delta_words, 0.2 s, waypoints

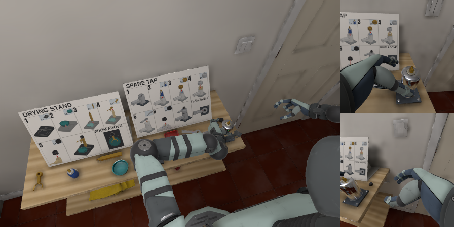R 486 740 503, -76 64 -8, -11 -1 99, 50, tips 13 8 104, 20 71 105, 5 71 105, -8 34 55. L 226 777 446, 64 65 42, 55 0 -84, 80, tips 13 7 104, 20 -86 105, 5 -86 105, -8 -34 56. Base. Camera 909, -2 83 56, 100 3 0

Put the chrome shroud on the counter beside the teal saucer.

R right 0 close 1t500500500i500500500m500500500r500500500 L right 4 down 4 away 4 tipaway 0 close 3t500497500i500500500m500502500r500500500 B500500500
